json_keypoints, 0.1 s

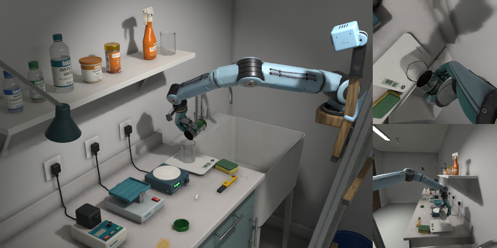R 788 161 166, -54 -44 -72, 84 -20 -50, 51, tips 15 13 124, 21 79 125, 4 79 126, -12 78 122, -28 75 109. Camera -278 1774 1068, 51 -75 -41, -83 -56 -1
{"arm": {"points": [852.2, 214.0, 252.1, 757.7, 168.1, 184.0, 817.5, 153.6, 148.1], "thumb": [15.0, 13.0, 124.1], "index": [20.6, 79.0, 125.4], "middle": [3.9, 79.4, 125.6], "ring": [-12.0, 77.5, 121.6], "little": [-27.5, 75.1, 109.2]}}

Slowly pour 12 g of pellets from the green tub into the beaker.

{"arm": {"points": [852.1, 220.4, 249.7, 764.1, 169.1, 180.2, 811.4, 156.9, 152.2], "thumb": [15.4, 33.9, 120.4], "index": [21.1, 67.2, 124.1], "middle": [4.1, 72.3, 124.2], "ring": [-12.4, 75.4, 121.8], "little": [-27.4, 75.2, 109.1]}}
